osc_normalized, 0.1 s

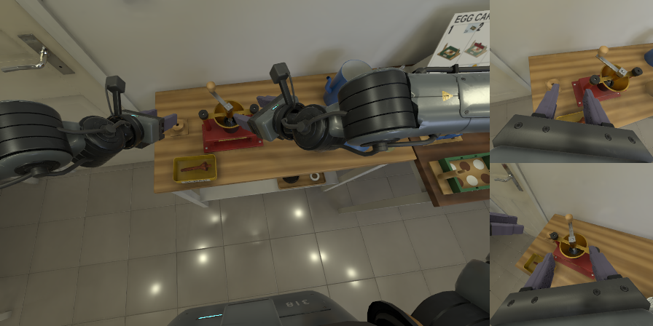R 478 -57 1080, 64 43 -63, 56 -83 0, 66. L 513 172 1041, 65 -26 -72, -37 -93 0, 47. Base. Camera 211 -7 1489, 31 -4 -95, -13 -99 0

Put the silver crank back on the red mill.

[0.000, 0.000, 0.000, 0.000, 0.000, 0.000, -0.40, 0.000, 0.000, 0.000, 0.000, 0.000, 0.000, 0.01, 0.000, 0.000, 0.000]
